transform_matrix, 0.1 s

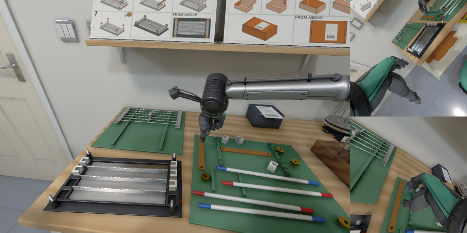R 615 -160 893, 0 2 -100, 90 -44 -1, 28, tips 15 26 124, 24 68 125, 6 68 126, -10 40 66, -21 39 60. L 304 386 1011, 0 1 -100, -86 51 0, 96, tips 15 12 123, 21 -106 124, 4 -106 125, -13 -107 122, -28 -104 102. Base. Head -6 14. Camera 217 -10 1197, 86 -10 -49, -10 -99 3
right matrix: 0.440 0.898 0.001 0.615 0.898 -0.440 0.016 -0.160 0.015 -0.007 -1.000 0.893; gripper: 0.028; thumb: 0.015 0.026 0.124; index: 0.024 0.068 0.125; middle: 0.006 0.068 0.126; ring: -0.010 0.040 0.066; little: -0.021 0.039 0.060
left matrix: -0.505 -0.863 -0.002 0.304 -0.863 0.505 0.006 0.386 -0.004 0.005 -1.000 1.011; gripper: 0.096; thumb: 0.015 0.012 0.123; index: 0.021 -0.106 0.124; middle: 0.004 -0.106 0.125; ring: -0.013 -0.107 0.122; little: -0.028 -0.104 0.102
base: 0.000 0.000 0.000
head: -0.105 0.243

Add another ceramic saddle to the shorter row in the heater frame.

right matrix: 0.670 0.742 0.003 0.627 0.742 -0.670 0.007 -0.217 0.007 -0.003 -1.000 0.892; middle: 0.006 0.069 0.126; ring: -0.010 0.040 0.065
left matrix: -0.505 -0.863 -0.003 0.304 -0.863 0.505 0.006 0.386 -0.004 0.006 -1.000 1.011
